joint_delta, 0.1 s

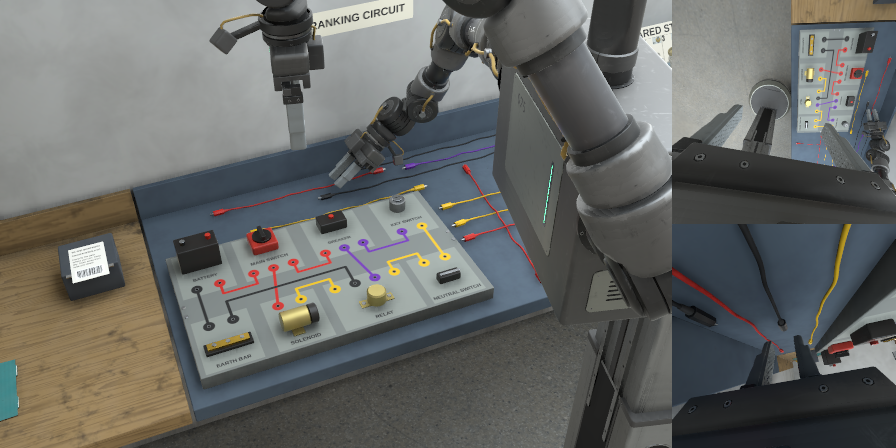R joints -1 75 -68 63 30 26 -98, 360 -680 52, 74 20 -64, -25 97 1, 28. L joints 153 -16 -129 81 -30 67 -157, 450 -81 590, 0 0 -100, 0 -100 0, 110. Torso joints 933. Base. Camera 454 837 1135, -4 -78 -63, -99 10 -5

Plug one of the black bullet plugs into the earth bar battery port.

R501492502489501504498500 L500499500500500500500500 B500500500
